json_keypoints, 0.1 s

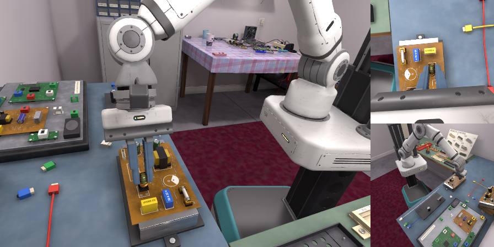R 592 359 72, -10 36 -93, 96 27 0, 12. Camera 566 654 358, -12 -85 -51, -99 8 9
{"arm": {"points": [604.4, 316.3, 183.8, 576.6, 354.9, 72.5, 607.3, 363.6, 72.4]}}

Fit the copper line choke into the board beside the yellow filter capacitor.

{"arm": {"points": [604.6, 316.4, 178.9, 582.4, 356.7, 67.6, 601.8, 362.2, 67.6]}}
